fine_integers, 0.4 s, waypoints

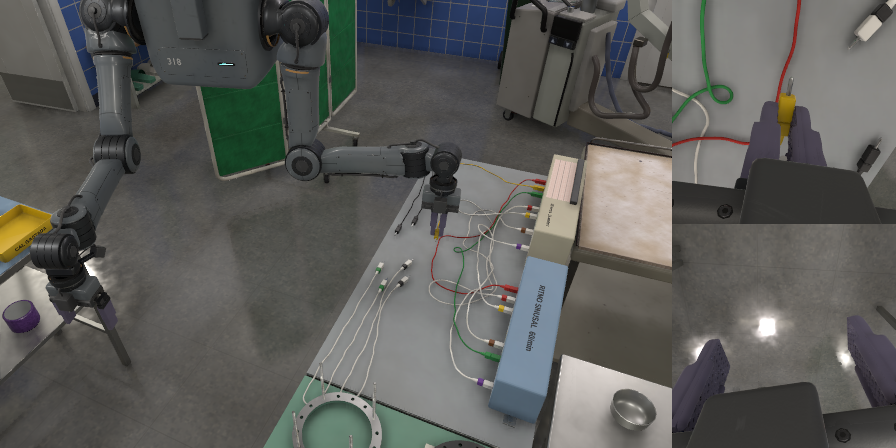R 585 -149 101, 0 0 -100, 0 -100 0, 94. L 126 601 73, 14 -1 -99, -7 -100 0, 11. Base. Camera 1212 561 996, -75 -16 -65, -19 98 -3
58477,-14874,10070,-31406,-4,-6,9400,12609,60130,7255,31305,-1033,2193,1126,0,0,0

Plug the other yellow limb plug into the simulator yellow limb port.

58479,-14862,10063,-31415,9,1,9400,12592,60169,7268,31302,-1033,2191,26,1609,6291,1
